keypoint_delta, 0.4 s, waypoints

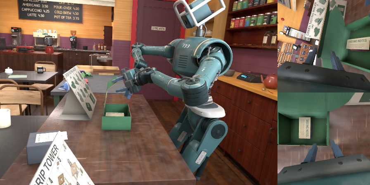R -52 330 1254, -35 93 -10, -34 -3 94, 45. L -103 229 1064, -84 37 39, 42 91 4, 45. Base. Camera 462, 1 24 97, 100 -6 0

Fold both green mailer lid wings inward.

R481461565535500486491497459 L471461445558544508522570502 B500500500
